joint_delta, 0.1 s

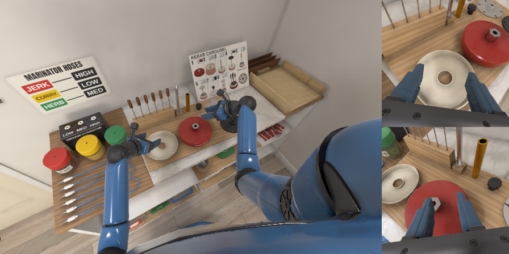R joints 25 17 91 49 -89 115, 611 -278 1048, 52 58 -62, 74 -67 0, 39. L joints -13 3 107 24 -67 150, 563 20 1027, 56 -52 -65, -68 -74 0, 71. Torso joints 793. Base. Camera 100 -22 1709, 56 -19 -81, -32 -95 0

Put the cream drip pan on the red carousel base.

R505501497503498495500 L494500501494501505500 B497486515
